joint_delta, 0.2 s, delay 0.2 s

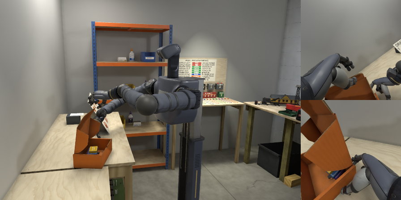R joints 44 63 -66 106 69 -26 52, 530 -182 58, -2 66 -75, 100 3 0, 86, tips 15 -4 124, 24 97 125, 6 97 125, -10 41 66, -22 39 59. L joints 93 24 -87 117 30 -56 87, 510 -118 310, 32 -48 -82, -75 40 -53, 27, tips 15 -25 124, 24 -68 125, 6 -68 126, -10 -40 66, -22 -39 59. Torso joints 730. Base. Camera 768 1199 607, -42 -89 -20, -91 42 1

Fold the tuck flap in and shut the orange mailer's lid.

R494502502507489501510501t500500500i500500500m500500500r500500500l500500499 L488498496494487506500493t500495500i500504500m500504500r500500500l500500500 B500500500
